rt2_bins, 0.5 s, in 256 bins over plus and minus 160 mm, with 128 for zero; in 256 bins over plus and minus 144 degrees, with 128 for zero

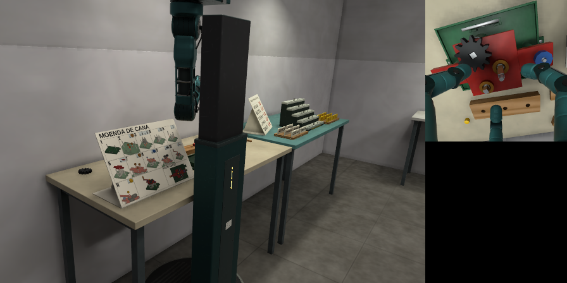R 139 -282 196, -2 0 -100, 73 68 -2, 75, tips 0 -46 152, 40 23 153, -40 23 153. Base. Camera -780 1058 576, 53 -80 -27, -82 -56 4

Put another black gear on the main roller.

0 206 196 136 130 128 159 126 128 128 128 128 128 128 128 128 128 128 128 128
